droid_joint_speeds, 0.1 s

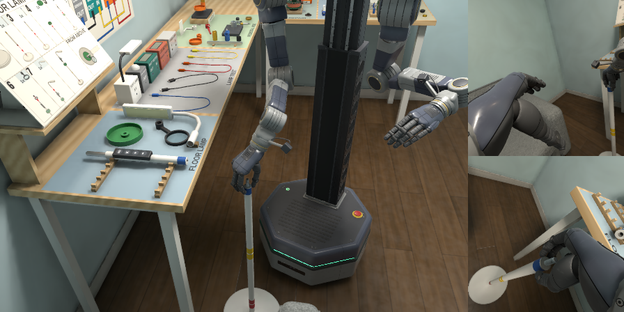R joints -58 16 36 75 -38 -64 54, 493 -67 757, -1 0 -100, 91 -41 0, 26, tips 16 26 124, 24 67 125, 6 68 125, -10 41 60, -22 40 55. L joints 5 -22 61 111 91 -92 -56, 286 308 945, 40 -50 -77, -86 9 -50, 96, tips 15 12 123, 21 -106 124, 4 -106 125, -13 -107 122, -28 -104 102. Torso joints 628. Base. Camera 1308 442 1604, -66 -45 -60, -53 84 -5

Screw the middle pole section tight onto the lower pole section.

[0.81, -0.34, -0.51, 0.29, 1.55, 0.57, -2.34, 0.71, 0.000, 0.000, 0.000, 0.000, 0.000, 0.000, 0.000, 0.000, 0.000, 0.000, 0.000, 0.000, 0.000, 0.000, 0.000, 0.00, 0.00, 0.00, 0.00, 0.00, 0.00, 0.00, 0.00, 0.000, 0.000, 0.000, 0.000, 0.000, 0.000, 0.000, 0.000, 0.000, 0.000, 0.000, 0.000, 0.000, 0.000, 0.000, 0.000, 0.000, 0.000, 0.00]
